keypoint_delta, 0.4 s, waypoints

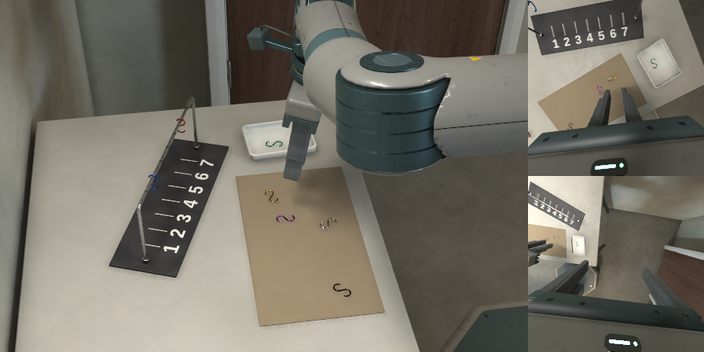R -30 572 1336, 0 100 0, -13 0 99, 128. L 38 856 981, -13 99 4, 23 -1 97, 26. Camera 927, -1 67 74, 100 1 0

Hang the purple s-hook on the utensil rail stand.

R500500500500501501500501501 L485535457532502492531502492
